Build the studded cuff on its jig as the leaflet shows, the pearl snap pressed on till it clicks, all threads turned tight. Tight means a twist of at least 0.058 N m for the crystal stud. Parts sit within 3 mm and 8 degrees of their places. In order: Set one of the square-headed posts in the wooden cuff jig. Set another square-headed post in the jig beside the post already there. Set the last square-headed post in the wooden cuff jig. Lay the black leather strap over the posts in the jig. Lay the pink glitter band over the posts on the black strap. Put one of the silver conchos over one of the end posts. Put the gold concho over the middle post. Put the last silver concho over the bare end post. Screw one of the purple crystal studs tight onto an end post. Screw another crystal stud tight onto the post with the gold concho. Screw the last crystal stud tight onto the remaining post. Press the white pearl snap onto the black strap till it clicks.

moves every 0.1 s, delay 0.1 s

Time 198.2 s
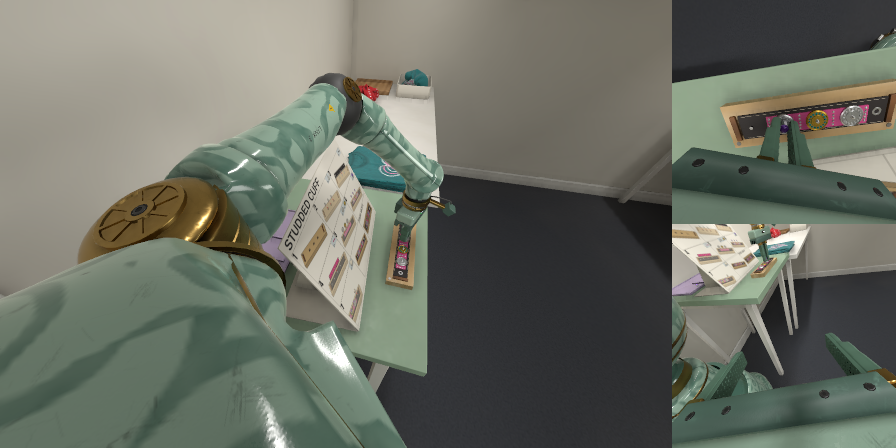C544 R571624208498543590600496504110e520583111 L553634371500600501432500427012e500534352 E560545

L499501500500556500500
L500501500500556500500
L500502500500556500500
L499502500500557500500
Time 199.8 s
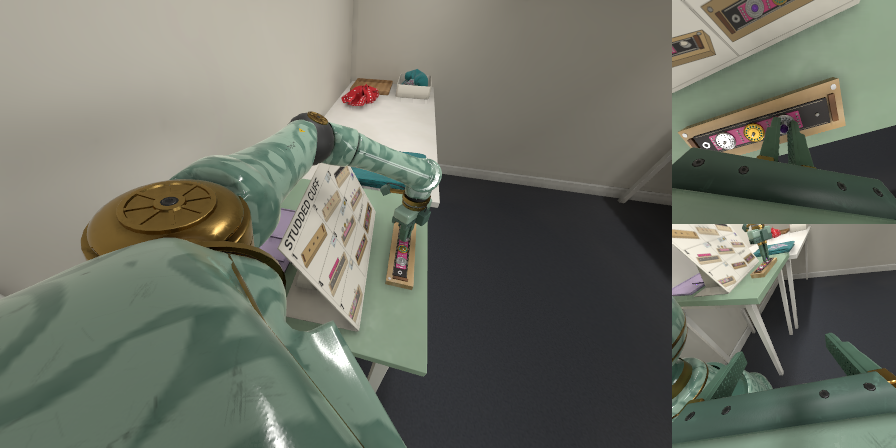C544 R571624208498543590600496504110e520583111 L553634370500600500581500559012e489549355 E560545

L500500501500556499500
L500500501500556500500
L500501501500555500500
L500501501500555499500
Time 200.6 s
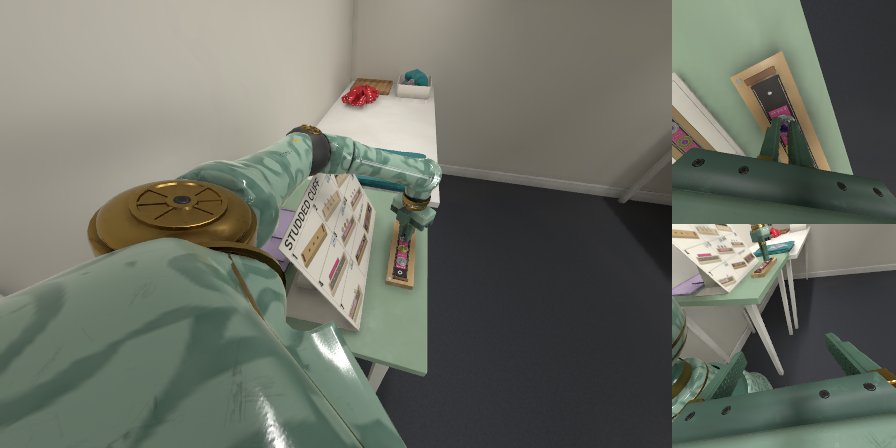C544 R571624208498543590600496504110e520583111 L553634370499600500551500414012e487555355 E560545

L500501501500539500500
L500501501500517500500
hold
hold
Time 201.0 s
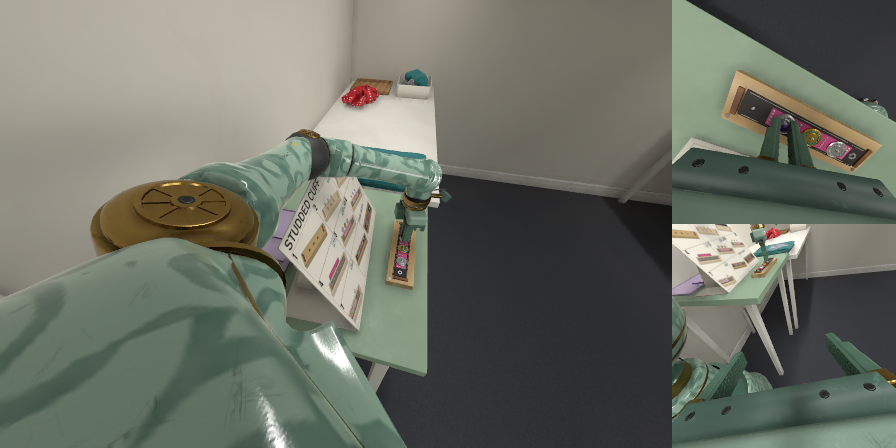C544 R571624208498543590600496504110e520583111 L553634370499600500497500400012e486557354 E560545

Le501496501
L500501500e503490502
Le505486502
Le505485501
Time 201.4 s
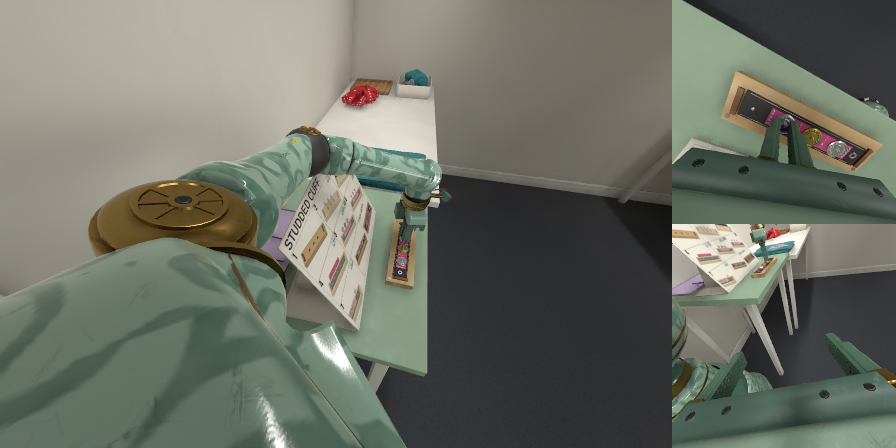C544 R571624208498543590600496504110e520583111 L553634370500600500497500400012e487554355 E560545

Le507485501
Le508485501
L499502500e507484500
Le507490500
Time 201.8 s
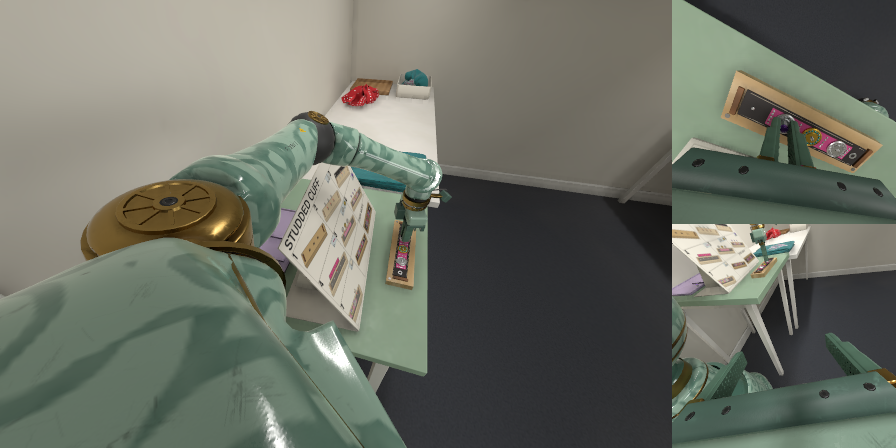C544 R571624208498542591600496504110e520583111 L553634370500600500497500400012e490548355 E560545

hold
hold
hold
hold
L499501500500500500510
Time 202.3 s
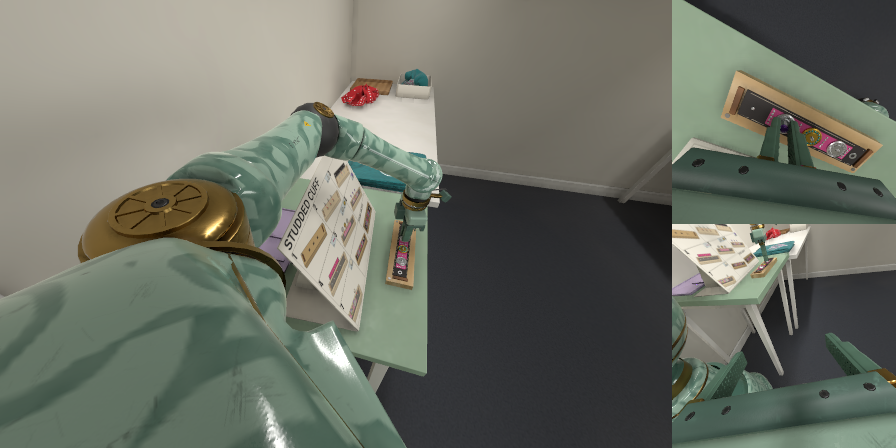C544 R571624208498543590600496504110e520583111 L553634370500600500497500400012e491545355 E560545

L499499500500500500508
L500499500499488500500
L500499500500467500500
L500500500500452500500
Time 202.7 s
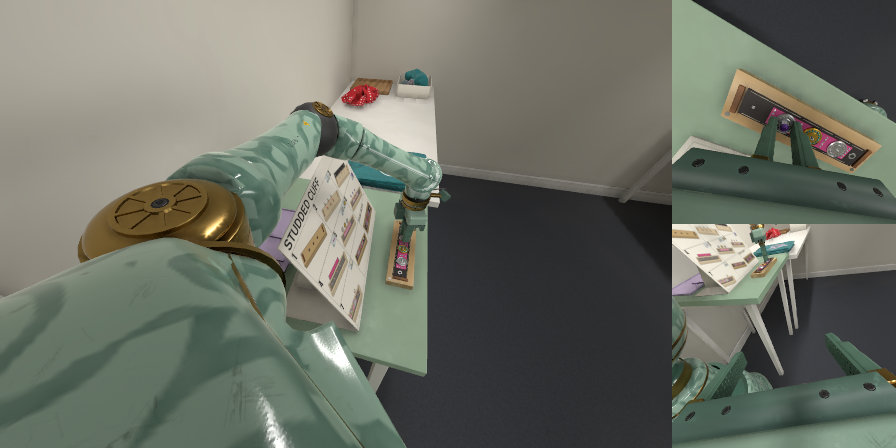C544 R571624208498543590600496504110e520583110 L553634370500600500503500400020e491545355 E560545

L500500500500448500500
L500499500500447500500
L500499499500446500500
L500499499500447500500
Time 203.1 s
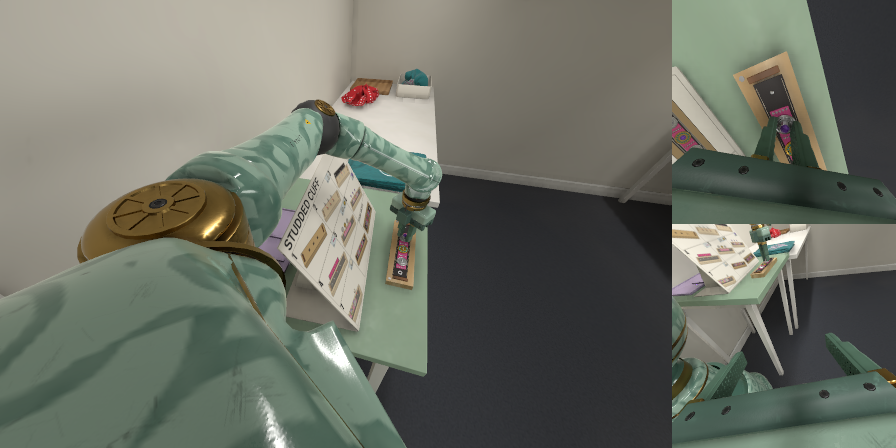C544 R571624208498543590600496504110e520583110 L553634370500600500571500430020e491543355 E560545

L500500500500447500500
L500500500500447500500
L500499500500447500500
L500500500500447500500
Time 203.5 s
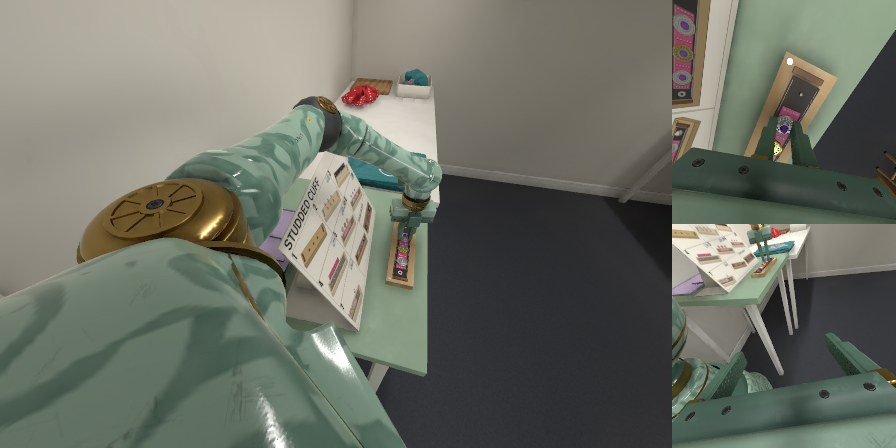C544 R571624208498543590600496504110e520583110 L553634370500600501600500502020e492542355 E560545

L500500500500447500500
L499500500500447500500
L500500500500447500500
L500500499499447500500
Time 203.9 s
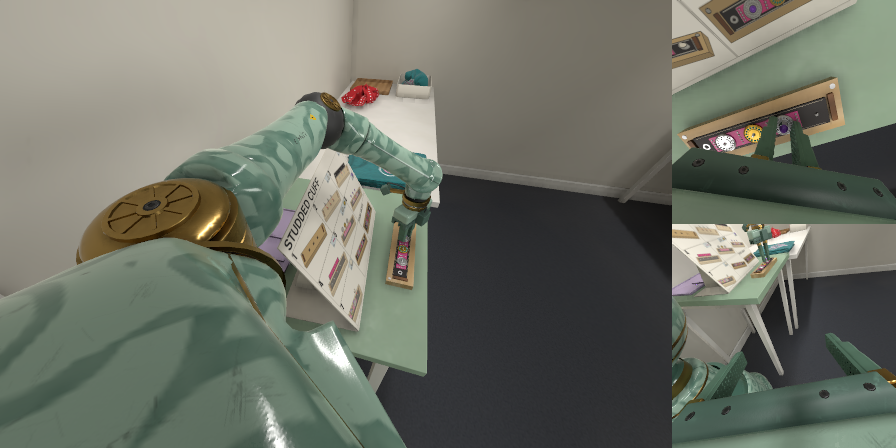C544 R571624208498543590600496504110e520583110 L553634370500600501568499573020e493540355 E560545

L499500499500448500500
L500500500500447500500
L500500500500447500500
L499500500500447500500
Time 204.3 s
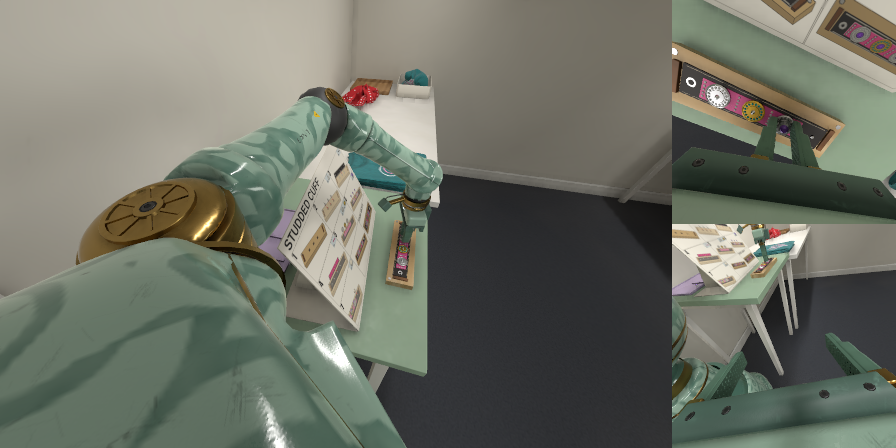C544 R571624208498543590600496504110e520583111 L553634370500600501495499600020e495538354 E560545

L500500500500447500500
L500500500500447500500
L500500500500447500500
L499500499500447500500
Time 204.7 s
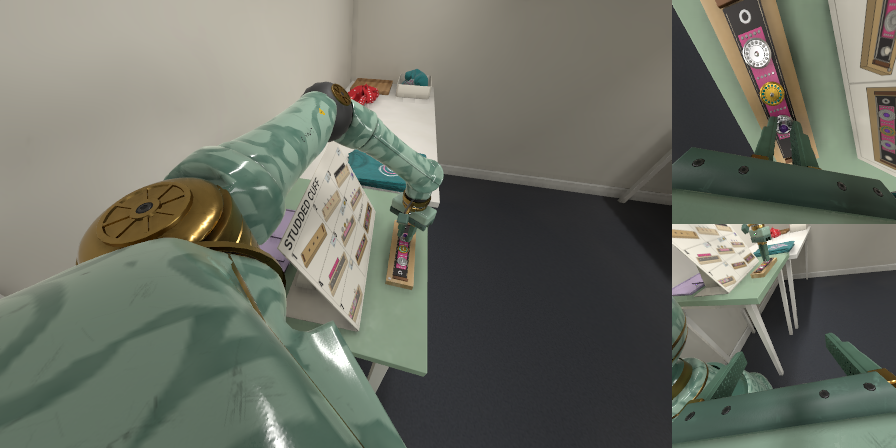C544 R571624208498543590600496504110e520583111 L553633370500600501425499567020e497536353 E560545

L499500500500447500500
L500500500500448500500
L500500500500448500500
L500500500500447500500
